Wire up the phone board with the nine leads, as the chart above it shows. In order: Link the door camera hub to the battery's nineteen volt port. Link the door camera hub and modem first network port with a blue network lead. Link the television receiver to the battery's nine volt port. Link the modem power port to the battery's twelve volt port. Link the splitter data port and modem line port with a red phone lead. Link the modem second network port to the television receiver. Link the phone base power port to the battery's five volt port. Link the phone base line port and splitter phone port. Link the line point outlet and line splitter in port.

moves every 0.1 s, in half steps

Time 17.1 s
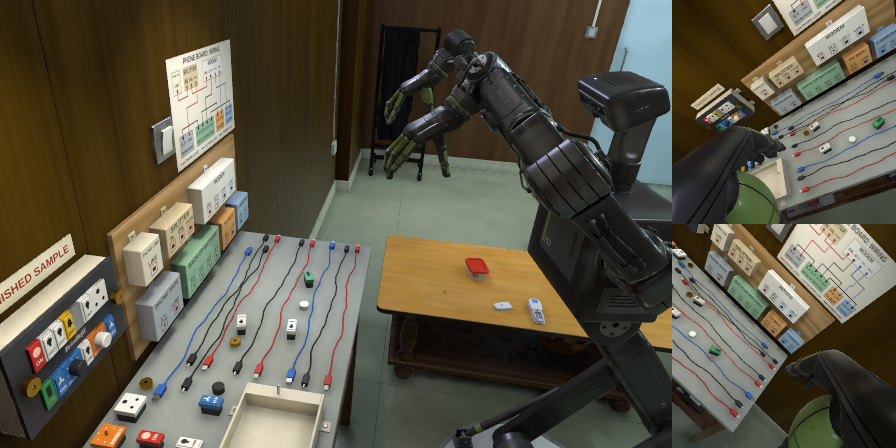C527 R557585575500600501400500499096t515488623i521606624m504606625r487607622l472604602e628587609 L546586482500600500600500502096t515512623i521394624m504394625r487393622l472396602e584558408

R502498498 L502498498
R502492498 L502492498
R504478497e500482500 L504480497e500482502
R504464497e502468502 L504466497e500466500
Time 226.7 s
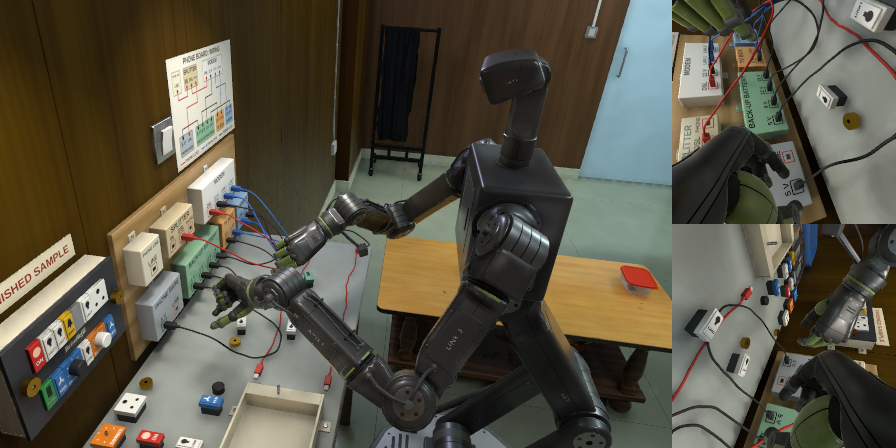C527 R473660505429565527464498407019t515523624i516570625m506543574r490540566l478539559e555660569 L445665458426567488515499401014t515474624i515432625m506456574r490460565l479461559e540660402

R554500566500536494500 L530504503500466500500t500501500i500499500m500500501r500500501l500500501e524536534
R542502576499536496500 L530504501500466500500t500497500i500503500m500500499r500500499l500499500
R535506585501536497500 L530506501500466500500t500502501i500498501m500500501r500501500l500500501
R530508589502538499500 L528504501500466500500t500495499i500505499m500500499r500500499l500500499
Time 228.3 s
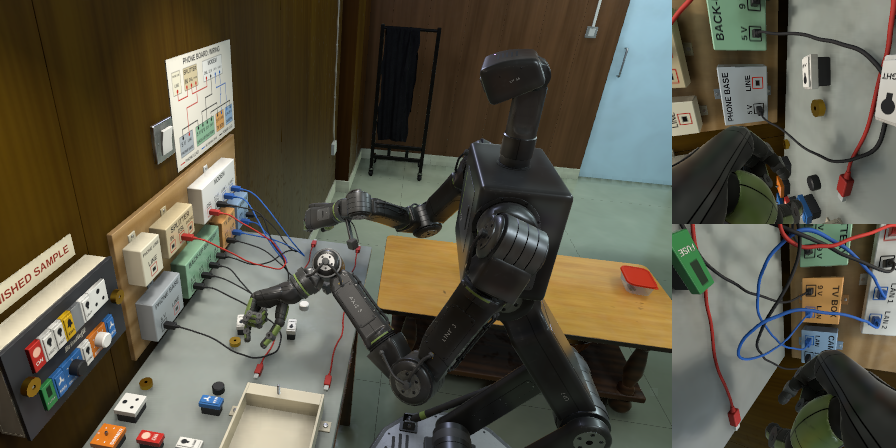C527 R494673579498568574400500496012t515527624i515566625m506543574r490540566l479539559e578666584 L466678455473566430593500464013t515473625i515433625m506457574r490460566l478461559e548673429

R487542570502532499500 L506532500500472500500
R487544555502524499500 L506532498500478500500
R488540540501518502500 L504528499500482500500
R491530522501510502500 L503522497
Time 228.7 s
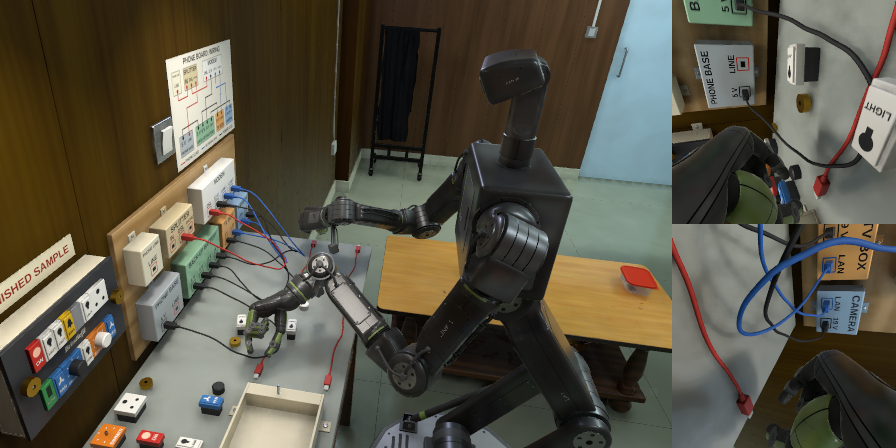C527 R492682592512568573401501516013t515527624i515566625m506543575r490540566l479539559e577666582 L468685455486566426598500481013t515473625i515433625m506457574r490460566l478461559e548674434

R496518508 L504514499502496499500
R500508500500500500500 L503506497
hold
hold
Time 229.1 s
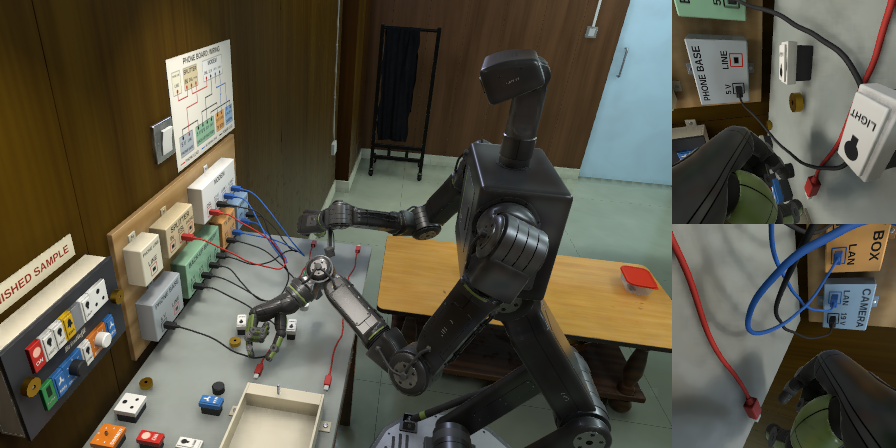C527 R491685593513568573402501518013t515527624i515566625m506543575r490540566l479539559e577667582 L468687455488567426599499483013t515473625i515433625m506457574r490460566l478461559e549674435

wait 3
R501496496 L499500496
R499496496
L501498497
R501498497
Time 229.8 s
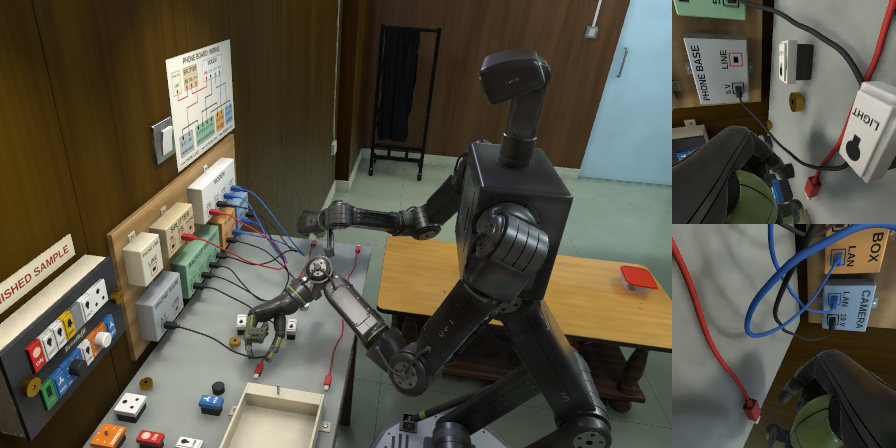C527 R491685593513567573402501518013t515527624i515566625m506543575r490540566l479539559e577667582 L468687455488567426599499483013t515473625i515433625m506457574r490460566l478461559e549674434

hold
L502500499
R503506497 L503508497499500503500
R506516494501502502500 L503516497
R508522491 L504522499
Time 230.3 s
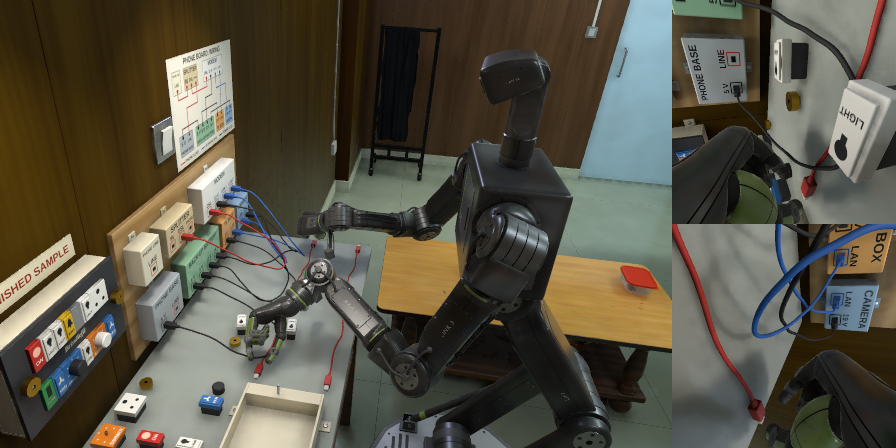C527 R491687592513568572402500518013t515527624i515566625m506543575r490540566l479539559e578667581 L468689455487566426599500483013t515473625i515433625m506457574r490460566l478461559e550674434

R506524494 L504522499
R503522497 L504520499e501500491
R502518499 L502516499e494498487
R500510500 L499510498
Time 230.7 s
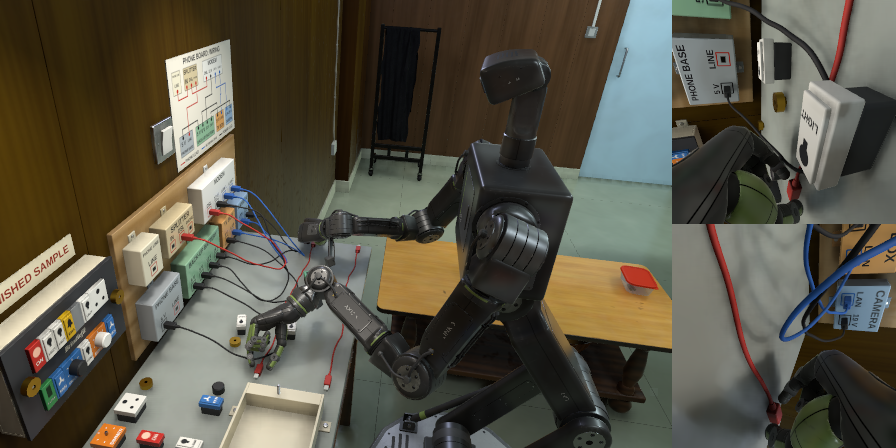C527 R492692591513567573402500518013t515527624i515566625m506543575r490540566l479539559e579668580 L468693455487566426599501483013t515473625i515433625m506457574r490460566l478461559e550674432

hold
hold
Rt500504500i500496500 Lt500495500i500505500
Ri500495500 Lt500494500
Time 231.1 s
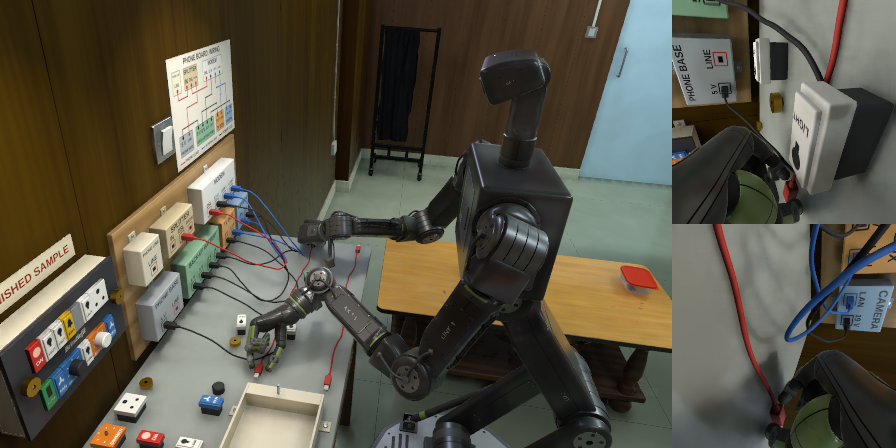C527 R492693591513567573402500518012t515528624i515566625m506543575r490540566l479539559e579669580 L468694455487566426599500483012t515472625i515434625m506457574r490460566l478461559e550674432

Rt500504500 Li501505500
Rt500503500i501495500 Lt500495500i501506500
Rt500503500i501495500 Lt500495500i501505500
Rt500503500i501495500 Lt500495500i500504500
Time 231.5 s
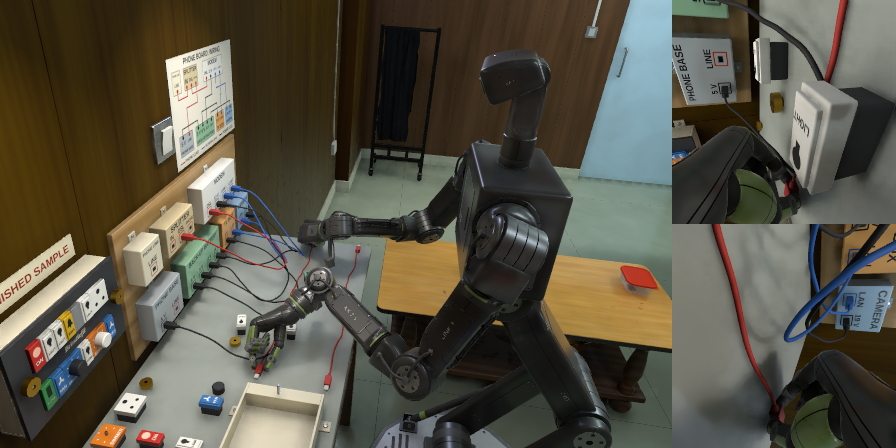C527 R492692591513567573402500518004t515533624i516560626m506543575r490540566l479539559e579669580 L468694454487566426599500483003t515466625i516440626m506457574r490460566l478461559e550674432

Rt500503501i501494500 Lt500494498i500506498m500500499r500500499
Rt500501500i500496499 Lt501488496i502513496m500500497r500500497l501499498
Rt500507498i501491497m500500498r500501498l500500499 Lt501483494i503518494
Rt501512496i502487495m500500497r500500497l500500497 Lm500500497r500500497l501499497
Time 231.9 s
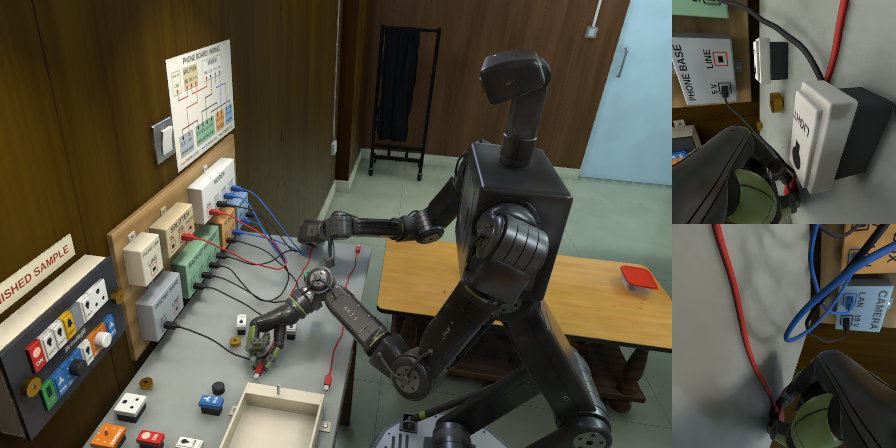C527 R492692591513567573402500518003t515533625i516558626m506543574r490540565l479539559e579669580 L468694454487566426599500483001t515465625i516441626m506456572r490460564l479461558e550674432

Rt501508497i501493497m500500497 Lm500500497r500500497
R503492497t501506498i501495498m500500497r500500497 L502492499m500500497r500500497l500500498
R503482497t501505498m500500497r500500497l500500498 L503482501m500500497r500500497l500500498
R501470496m500500497l500500498 L503470501
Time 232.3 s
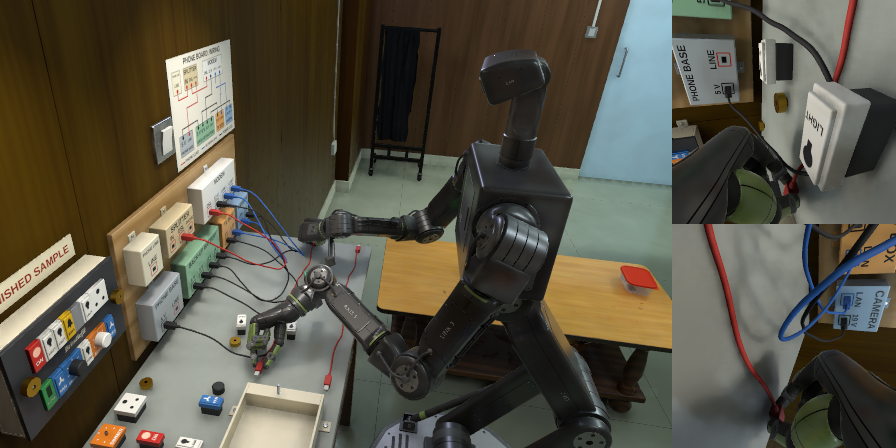C527 R492691591513567573402500518003t515533624i516558625m506543570r490540562l479540556e579669580 L468692455487566426599500483001t515465625i516442626m506456568r490460560l479460555e550674432

R498464494m500500497r500500497l500501498 L503464503m500500497r500500497l500499498
R501472496 L503474501
Rm500500497r500501498l500501498 Lm500500497r500499498l500499498
R502496499 L502498499
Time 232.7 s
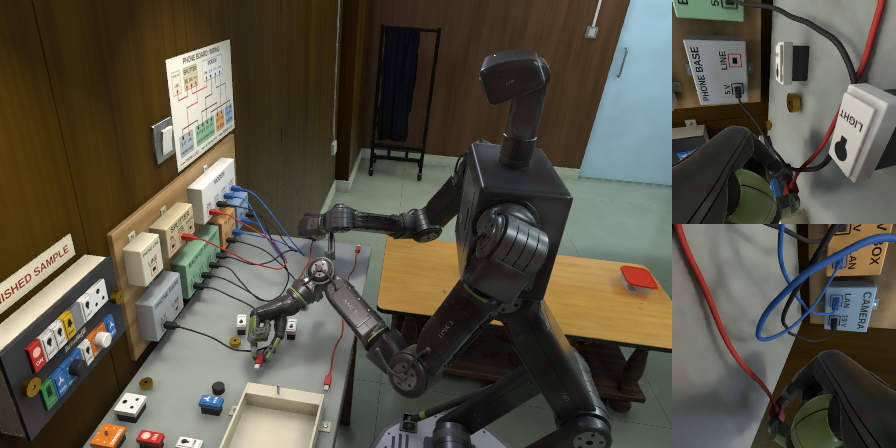C527 R492686591513568573402500518003t515533624i516558625m506544567r490540559l478541554e578668580 L468688455487566426599500483001t515465625i516442626m506456566r490460558l479459553e548674433

Lm500500497r499499499l500499498
Rm500501499r500502499
Lm500499498r499499499
R499494496 L501492496
